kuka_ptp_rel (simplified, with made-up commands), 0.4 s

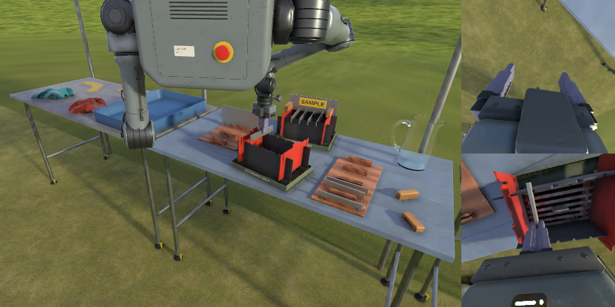R joints 81 28 -113 99 -64 -12 13, 421 -133 1068, 0 0 -100, -55 -84 0, 4. L joints -10 -3 27 113 10 -103 -37, 321 419 1043, 0 0 -100, 0 -100 0, 94. Torso joints 701. Base. Camera -778 -194 1592, 87 15 -48, 17 -98 0

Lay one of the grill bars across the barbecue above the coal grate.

R: PTP_REL {A1 -1.43, A2 -1.23, A3 -0.67, A4 -1.97, A5 1.04, A6 -1.00, A7 -1.17}
R: GRIP(0.2)
